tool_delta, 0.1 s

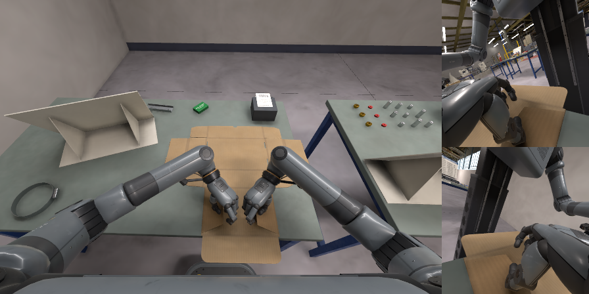R 119 635 183, -11 88 -45, -78 -36 -51, 20, tips 18 22 107, 26 72 109, 6 44 75, -13 40 67. L 13 634 185, 8 89 -45, -74 36 56, 20, tips 17 -21 107, 26 -72 109, 6 -44 75, -13 -40 67. Base. Head 0 52. Camera 659, 0 79 61, 100 0 0

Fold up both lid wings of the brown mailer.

R519506460501499499499t499500501i500500500m500500500r500500500 L520496459500500501499t499500500i500499500m500500500r500500500 B500500500
